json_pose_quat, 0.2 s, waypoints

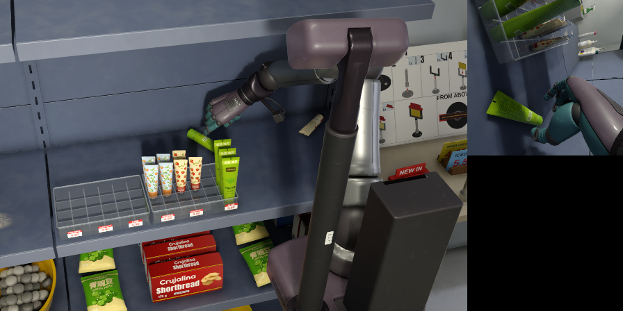R 596 167 935, 49 17 -85, -35 94 -2, 38, tips 15 11 125, 15 83 126, 7 44 74, -10 40 66, -21 39 59. Base. Camera -769 577 1967, 74 -25 -62, -29 -96 4
{"arm": {"position": [0.596, 0.167, 0.935], "rotation": [0.268, -0.174, 0.947, 0.041], "gripper": 0.038, "thumb": [0.015, 0.011, 0.125], "index": [0.015, 0.083, 0.126], "middle": [0.007, 0.044, 0.074], "ring": [-0.010, 0.040, 0.066], "little": [-0.021, 0.039, 0.059]}, "base": [0.000, 0.000, 0.000]}

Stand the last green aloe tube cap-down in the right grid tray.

{"arm": {"position": [0.619, 0.175, 0.901], "rotation": [0.328, -0.277, 0.898, 0.100], "thumb": [0.015, 0.010, 0.125], "index": [0.015, 0.084, 0.126]}}
